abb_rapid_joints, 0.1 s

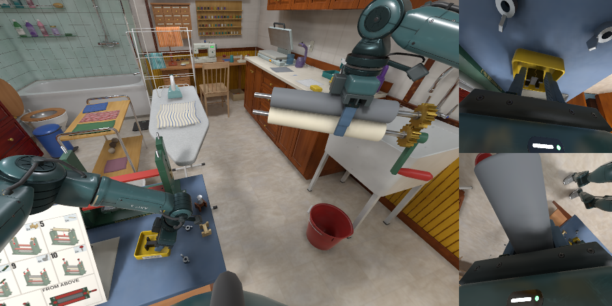R joints 111 46 -93 85 104 -103 -31, 501 -272 407, 0 0 -100, -94 34 0, 48. L joints 78 25 -124 90 -110 79 -9, 410 232 15, -4 48 -88, -100 -9 -1, 37. Torso joints 499. Base. Camera 117 -2 625, 78 -1 -62, -1 -100 0
T_ROB_R: MoveAbsJ [111.4,46.5,-93.4,84.7,103.6,-103.5,-30.7], vmax, fine, tool0;
T_ROB_R: g_MoveTo 47.6;
T_ROB_L: MoveAbsJ [78.1,25.4,-124.4,89.7,-109.9,79.2,-9.4], vmax, fine, tool0;
T_ROB_L: g_MoveTo 37.3;
Set_torso [498.7];
Set_base [0.0,0.0,0.0];

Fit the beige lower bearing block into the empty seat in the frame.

T_ROB_R: MoveAbsJ [112.0,46.3,-93.1,84.6,103.9,-104.2,-30.4], vmax, fine, tool0;
T_ROB_R: g_MoveTo 37.6;
T_ROB_L: MoveAbsJ [78.1,25.5,-124.5,89.9,-110.0,79.2,-9.2], vmax, fine, tool0;
T_ROB_L: g_MoveTo 43.5;
Set_base [0.0,0.1,0.0];
